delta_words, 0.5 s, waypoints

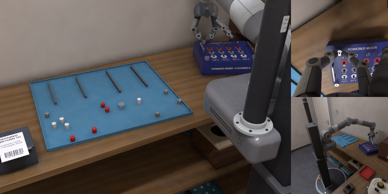R 287 646 1525, 4 100 1, 100 -4 -4, 8, tips 0 -17 176, 30 125 157, 0 15 178, -30 124 157. Base. Camera 1549, 0 55 84, 100 0 0

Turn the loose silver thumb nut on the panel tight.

R down 3 cw 51 open 1t500499500i500500500m500500501r500500500 B500500500
